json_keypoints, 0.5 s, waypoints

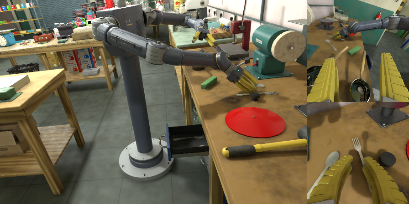R 887 -28 359, 75 17 -64, 10 -98 -15, 30. L 500 232 531, 44 -85 -30, -79 -52 32, 110. Camera 1074 -1153 885, -54 70 -46, 82 56 -12
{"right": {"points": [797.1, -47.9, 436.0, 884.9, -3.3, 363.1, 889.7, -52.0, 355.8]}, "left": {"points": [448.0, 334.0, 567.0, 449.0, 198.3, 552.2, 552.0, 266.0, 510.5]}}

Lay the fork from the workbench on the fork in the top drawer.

{"right": {"points": [705.7, -94.9, 434.5, 793.0, -50.2, 361.2, 797.7, -98.1, 353.8]}, "left": {"points": [448.0, 333.8, 567.0, 449.0, 198.1, 552.1, 552.0, 265.9, 510.5]}}
